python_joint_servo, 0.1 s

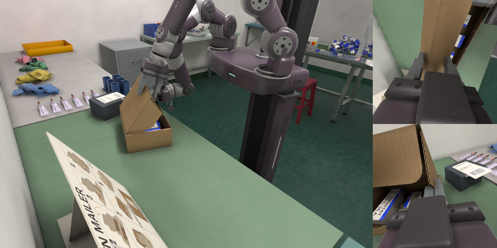R joints -17 63 38 102 16 -108 5, 492 -120 109, 100 3 -8, 3 -100 1, 6. L joints -26 36 3 111 -45 13 -23, 491 14 186, 37 -1 -93, -93 3 -37, 51. Torso joints 741. Base. Camera 678 839 545, -34 -79 -51, -92 38 2
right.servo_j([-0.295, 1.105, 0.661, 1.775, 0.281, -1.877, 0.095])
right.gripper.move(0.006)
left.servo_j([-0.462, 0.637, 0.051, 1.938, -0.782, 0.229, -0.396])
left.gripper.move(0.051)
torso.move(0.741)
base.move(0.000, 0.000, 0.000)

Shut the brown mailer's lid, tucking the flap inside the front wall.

right.servo_j([-0.288, 1.108, 0.665, 1.773, 0.262, -1.895, 0.094])
right.gripper.move(0.000)
left.servo_j([-0.460, 0.646, 0.051, 1.933, -0.775, 0.223, -0.401])
left.gripper.move(0.050)
